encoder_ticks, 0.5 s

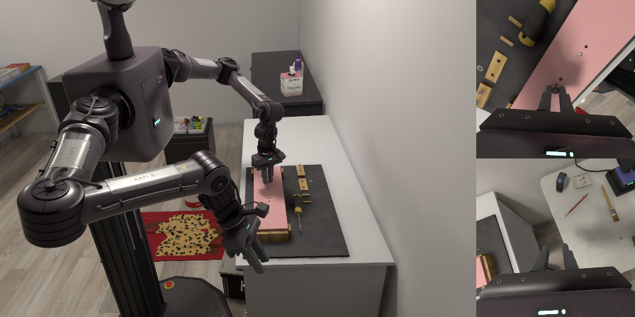R joints 73 77 -86 125 -64 -32 -40, 455 -305 223, 45 -8 -89, -17 -99 0, 26. L joints 60 56 -87 101 -71 -20 -100, 410 254 84, 0 0 -100, -79 -61 0, 14. Torso joints 808. Base. Camera 551 -907 863, -18 85 -50, 98 17 -7
2879,2926,1066,3474,1315,1679,1598,26,2736,2685,1054,3202,1242,1817,905,14,808,0,0,2048

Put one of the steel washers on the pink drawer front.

2879,2926,1066,3474,1315,1679,1599,26,2725,2665,1048,3177,1258,1810,896,12,808,0,0,2048
